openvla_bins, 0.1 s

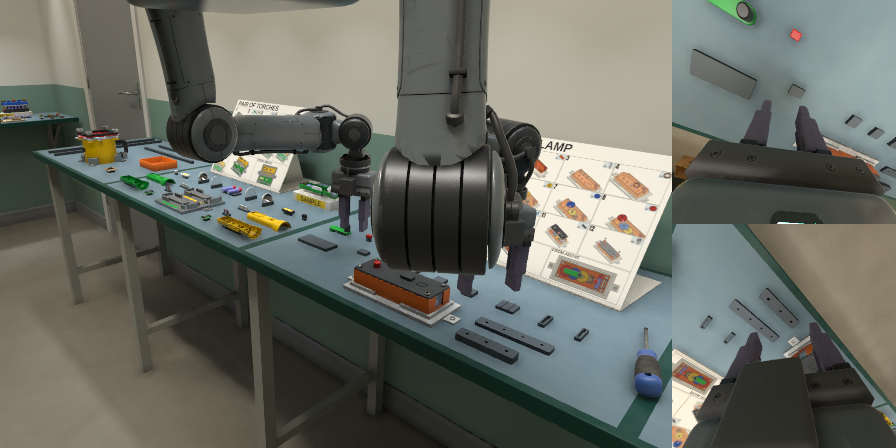R 232 89 733, -1 94 34, -98 7 -21, 70. L 41 -1 1101, -1 94 33, 89 16 -43, 36. Base. Camera 1245, 0 -94 -34

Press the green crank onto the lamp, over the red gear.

131 128 124 128 114 123 190 123 123 146 127 97 117 97 128 128 128
